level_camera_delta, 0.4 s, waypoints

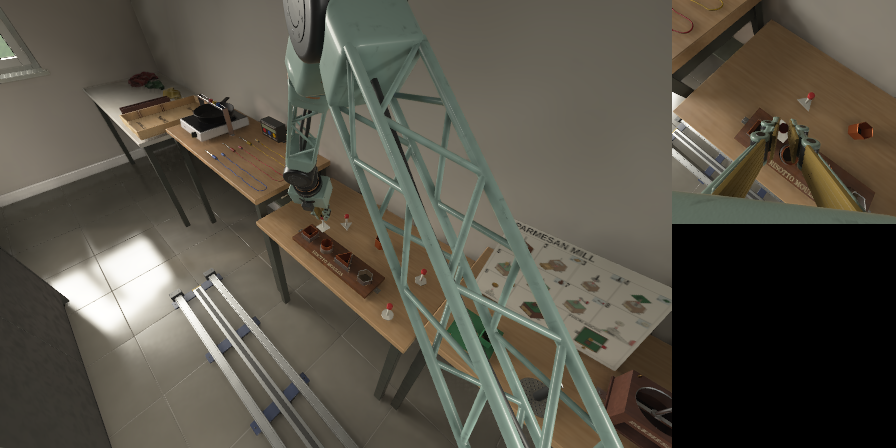R -54 734 799, 13 90 41, 96 -2 -28, 17. Base. Head 14 45. Camera 889, 0 70 71, 100 0 0

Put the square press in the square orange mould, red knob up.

R445515509501490501494 B500500500
